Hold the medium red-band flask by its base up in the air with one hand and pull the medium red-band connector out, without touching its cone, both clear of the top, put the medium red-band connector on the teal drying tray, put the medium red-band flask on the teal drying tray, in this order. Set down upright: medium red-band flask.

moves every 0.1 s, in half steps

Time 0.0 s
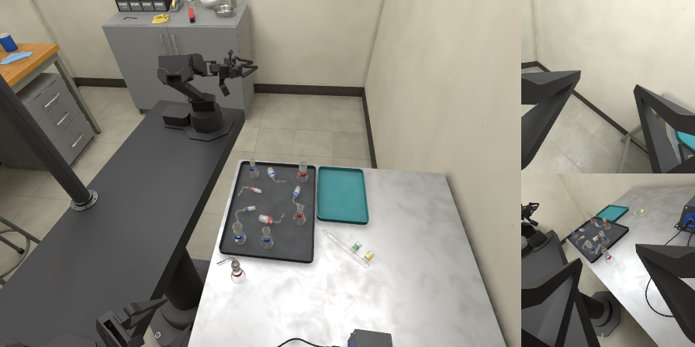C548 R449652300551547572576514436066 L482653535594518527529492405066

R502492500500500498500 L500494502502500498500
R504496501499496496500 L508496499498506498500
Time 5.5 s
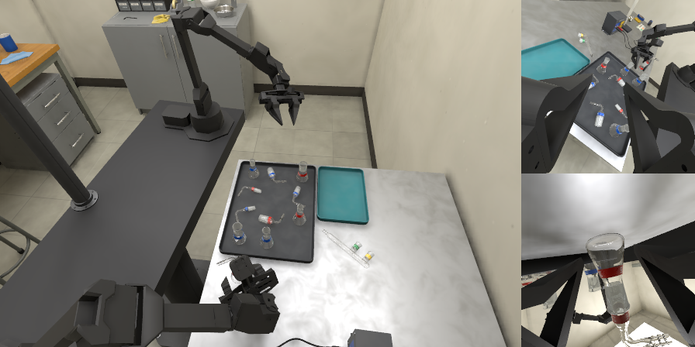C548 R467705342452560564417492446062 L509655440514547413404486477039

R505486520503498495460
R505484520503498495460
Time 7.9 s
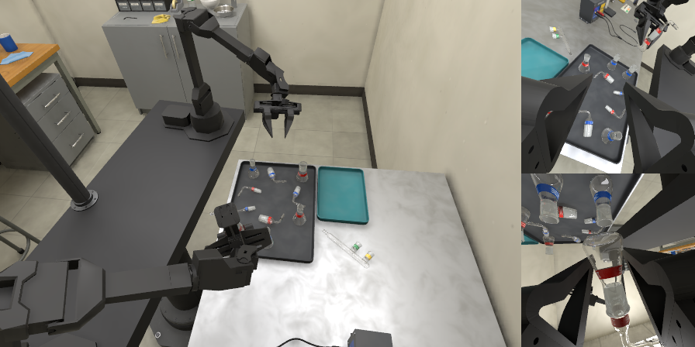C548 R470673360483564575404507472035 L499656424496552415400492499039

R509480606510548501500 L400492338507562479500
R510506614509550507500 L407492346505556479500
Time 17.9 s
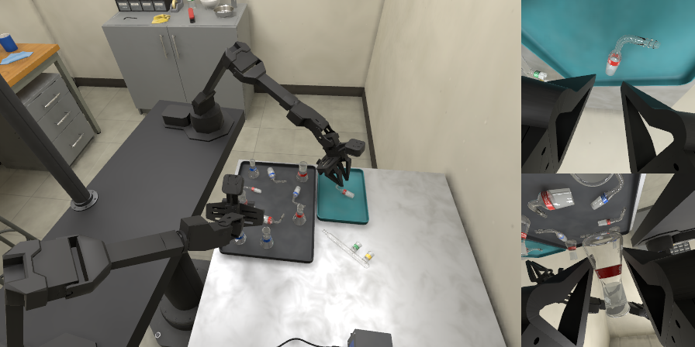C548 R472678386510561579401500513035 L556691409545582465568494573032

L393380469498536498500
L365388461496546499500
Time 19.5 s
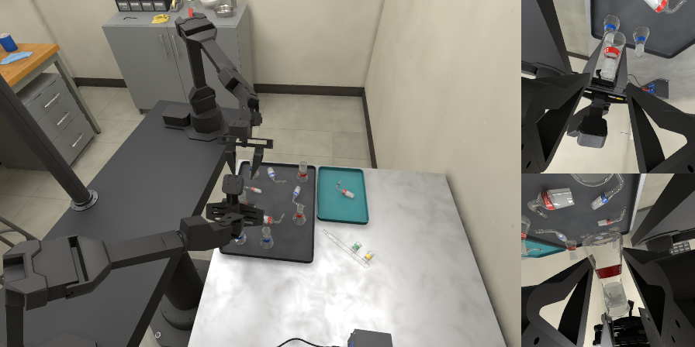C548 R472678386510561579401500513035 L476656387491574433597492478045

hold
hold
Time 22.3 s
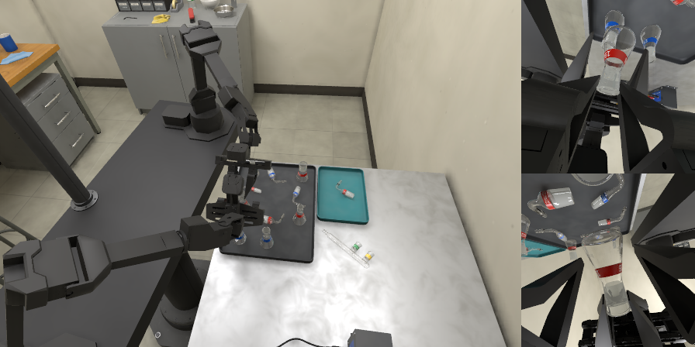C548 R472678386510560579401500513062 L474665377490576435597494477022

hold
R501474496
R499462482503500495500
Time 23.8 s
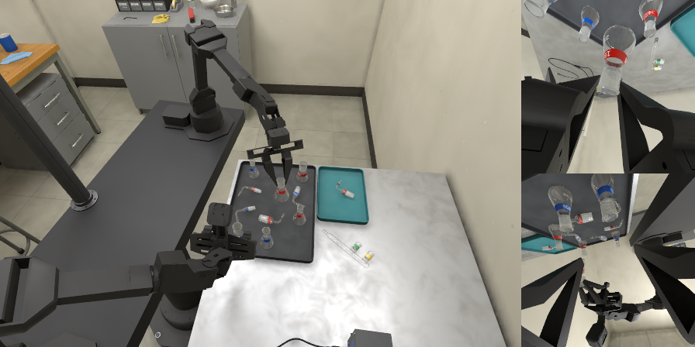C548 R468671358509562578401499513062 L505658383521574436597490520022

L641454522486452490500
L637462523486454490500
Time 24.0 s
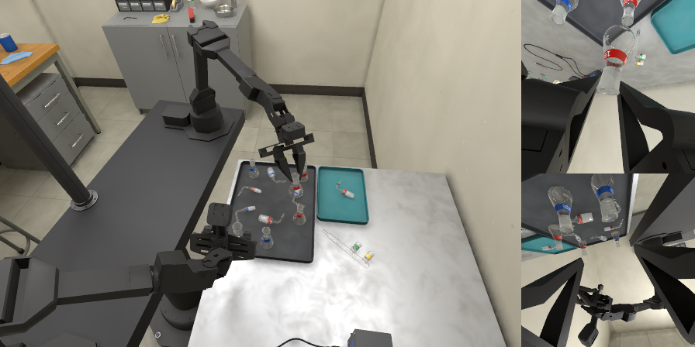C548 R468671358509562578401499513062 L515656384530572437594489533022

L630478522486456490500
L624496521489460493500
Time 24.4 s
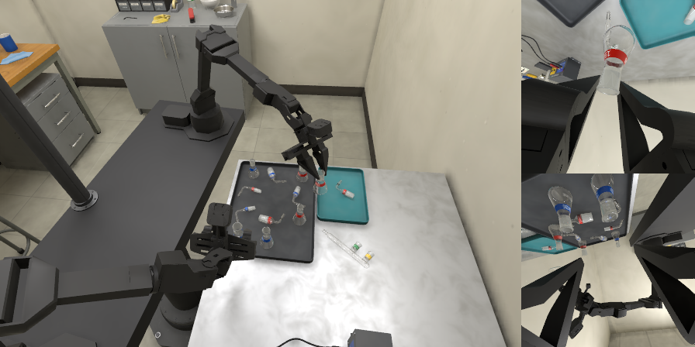C548 R468671358509562578401499513062 L531658388543569442585489551022

L597558516498470500500
L589566514498474500500
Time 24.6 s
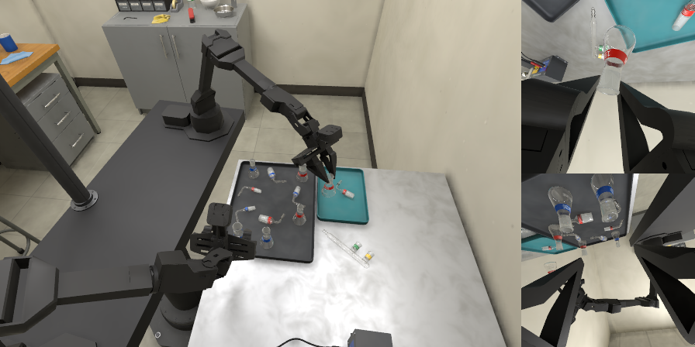C548 R468671358509562578401499513062 L540665390548570447580491560022

L574558512498478500500
L560540508498484498500
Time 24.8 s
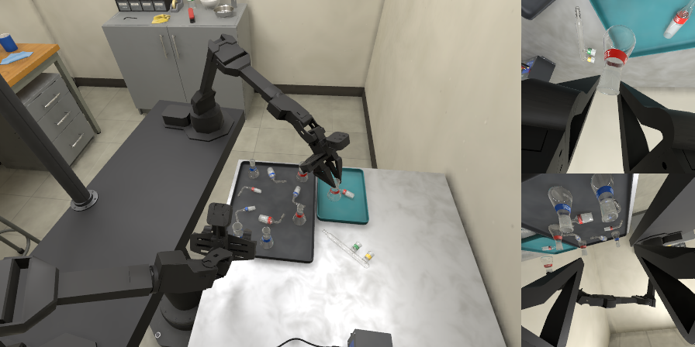C548 R468671358509562578401499513062 L545672391550571451576491564022

L541518504498488498500
hold
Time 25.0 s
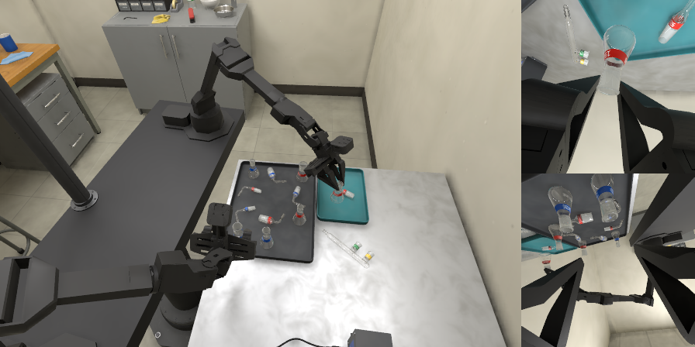C548 R468671358509562578401499513062 L547675392551572452574491566022

hold
L512480496
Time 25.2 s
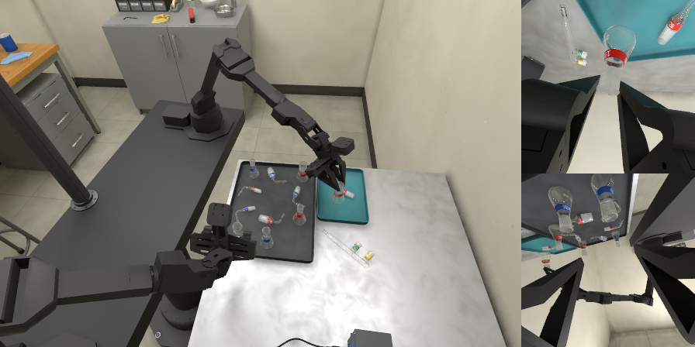C548 R468671358509562578401499513062 L548675392551572453574491567022

hold
hold
L510476497495500495500
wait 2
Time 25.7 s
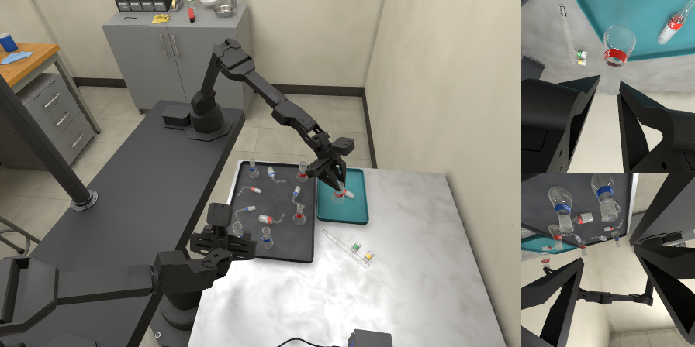C548 R468671358509562578401499513062 L548675392551572453574491567022

hold
L506494499495498497500
L504512501496498499500
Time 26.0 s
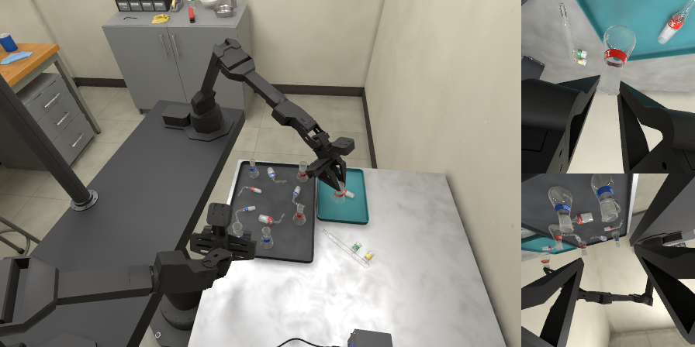C548 R468671358509562578401499513062 L548675391551571452574491567022

L503532504496498501500
L503548506496498501500
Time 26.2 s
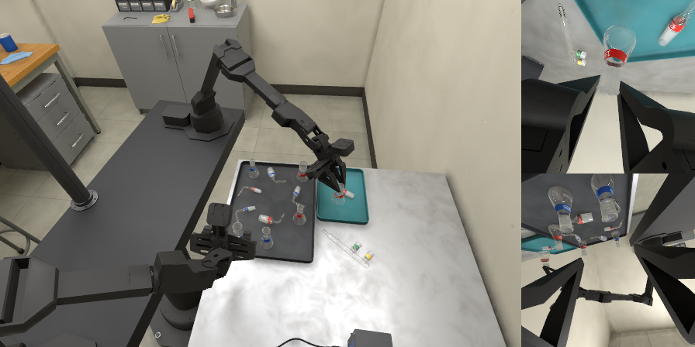C548 R468671358509562578401499513062 L548678391551571452574492567022

L505544503496498501500
L506534501
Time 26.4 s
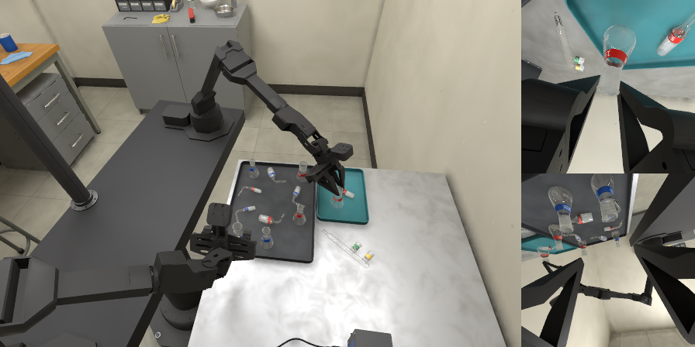C548 R468671358509562578401499513062 L548682392551571452574493567022

L506522499
L506512497
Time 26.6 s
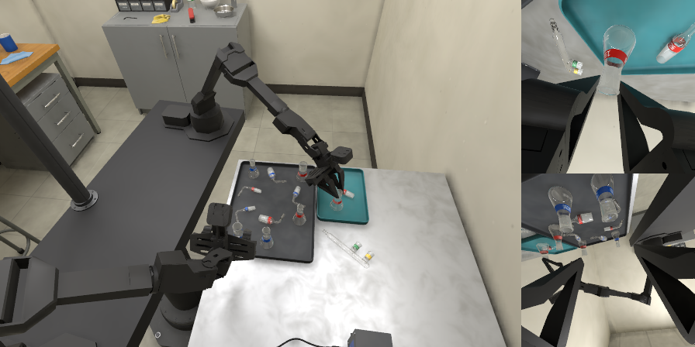C548 R468671358509562578401499513062 L548685392551571452573493568022

L506508497
L506506497
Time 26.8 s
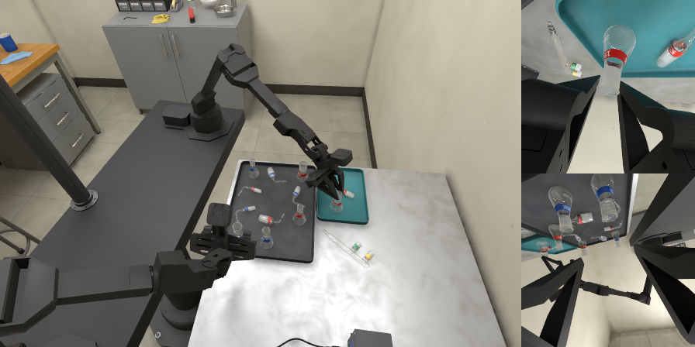C548 R468671358509562578401499513062 L548687392551571452573493568022

hold
hold
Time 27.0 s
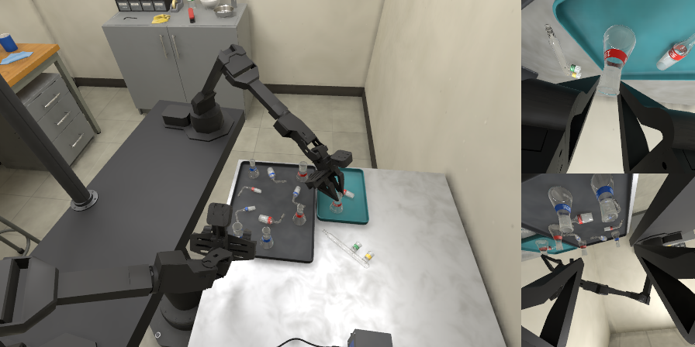C548 R468671358509562578401499513062 L549688392551571452573493568022

hold
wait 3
L506476499495500497530
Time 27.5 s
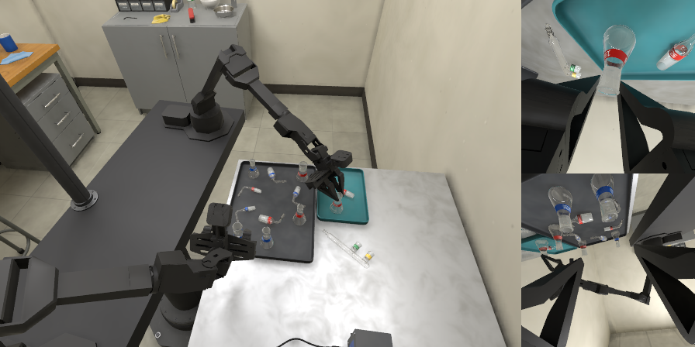C548 R468671358509562578401499513062 L549688392551571452573493568022

L508462499493500495500
L510458499
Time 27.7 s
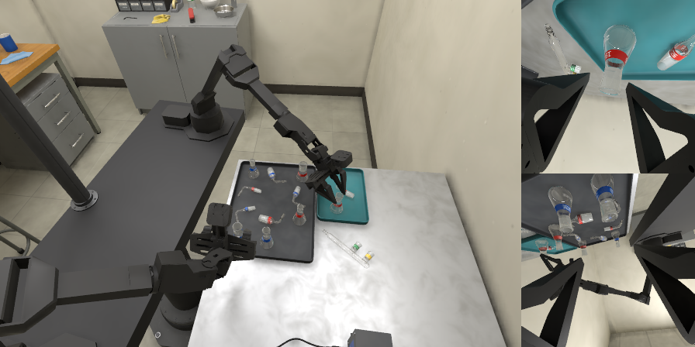C548 R468671358509562578401499513062 L549688391551571452573493568046

L508456501493498493500
L503444506
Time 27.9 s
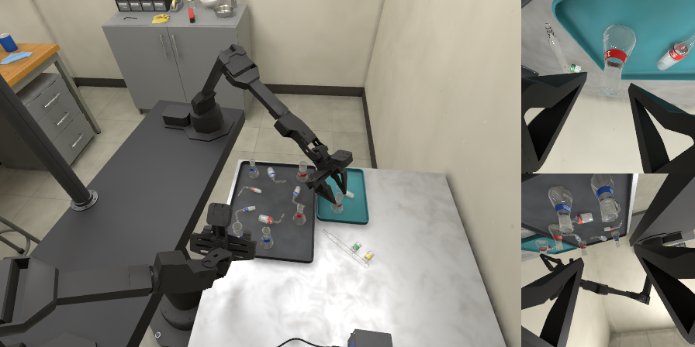C548 R468671358509562578401499513062 L549688392551571451573494568052

L494428513
L479410525
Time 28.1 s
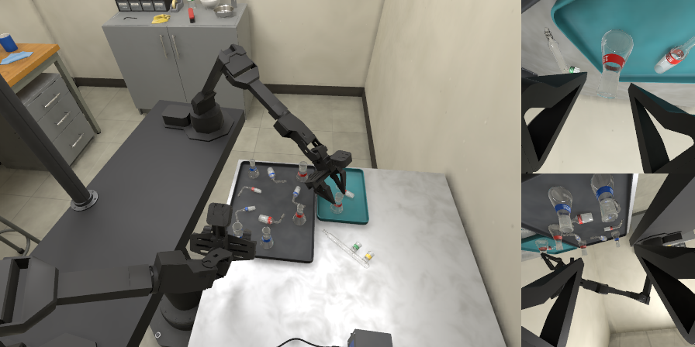C548 R468671358509562578401499513062 L548689393550572452573494568052

L467392537
L460384546493500491500
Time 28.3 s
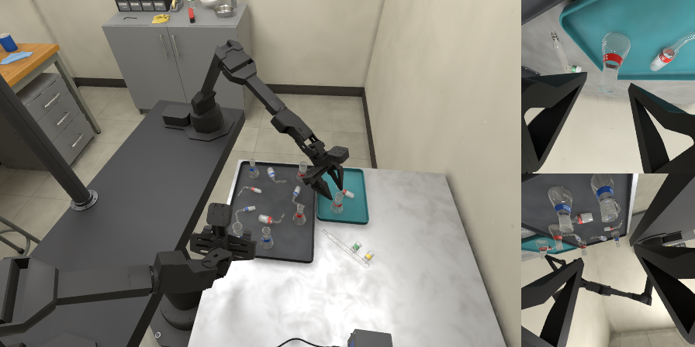C548 R468671358509562578401499513062 L545685395550572452573494568052

L457378551495500491500
L458368548
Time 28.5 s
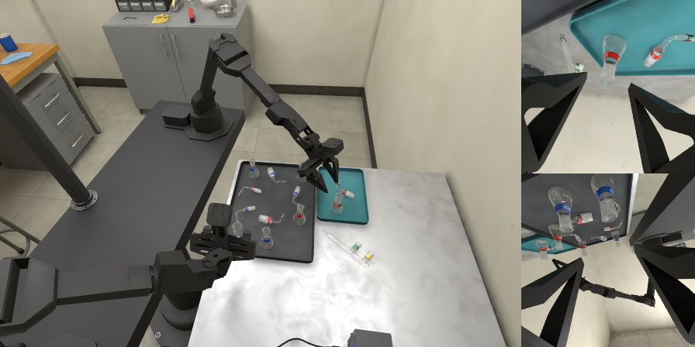C548 R468671358509562578401499513062 L542680399551572452573493568052

L460364544495498493500
L467374537
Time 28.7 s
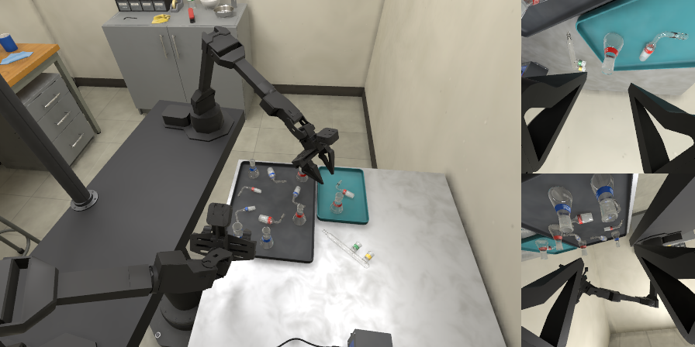C548 R468671358509562578401499513062 L538674402551572452573493568052

L476392528
L486418518
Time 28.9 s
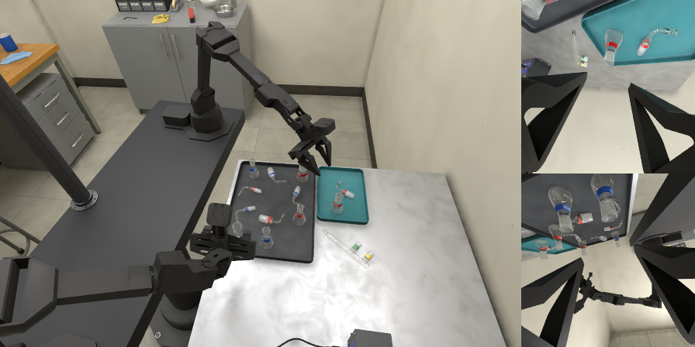C548 R468671358509562578401499513062 L536668405551572453573493568052

L493438511
hold
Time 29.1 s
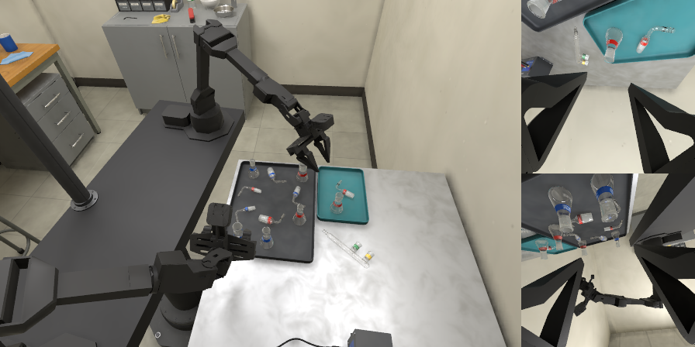C548 R468671358509562578401499513062 L535665405551572453573493568052

hold
hold
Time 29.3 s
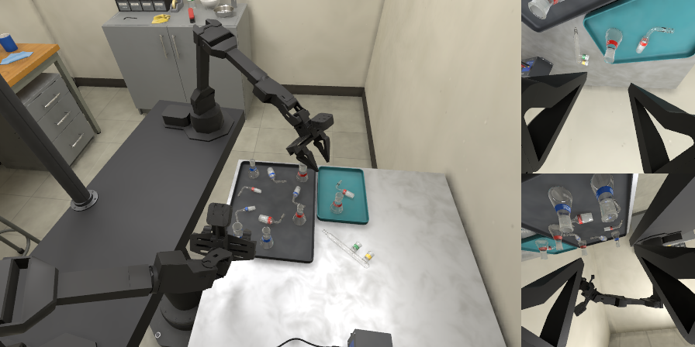C548 R468671358509562578401499513062 L535665405551572453573493568052

hold
hold
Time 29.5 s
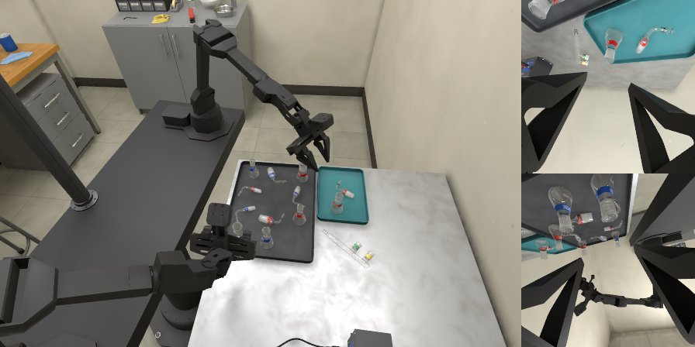C548 R468671358509562578401499513062 L535665406551572453573493568052

hold
hold
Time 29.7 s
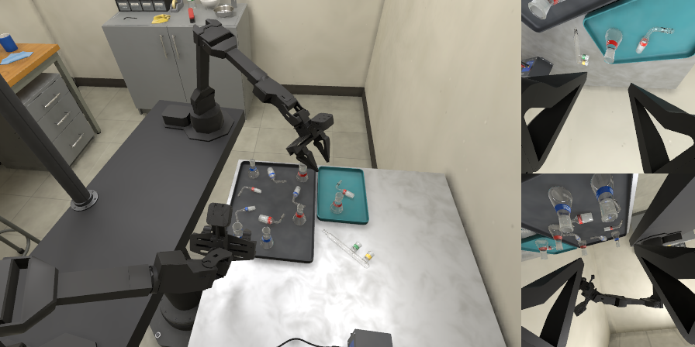C548 R468671358509562578401499513062 L535665406551572453573493568052

hold
hold
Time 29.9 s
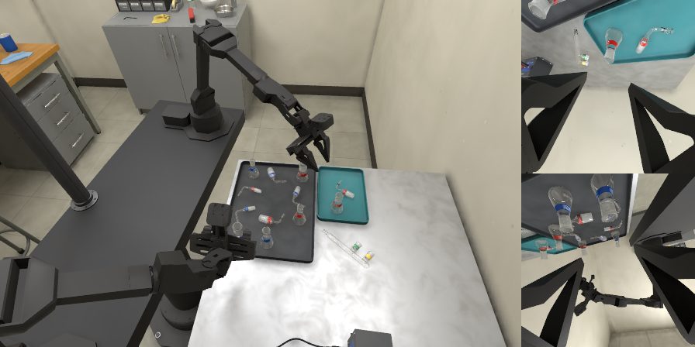C548 R468671358509562578401499513062 L535665406551572453573493568052

done
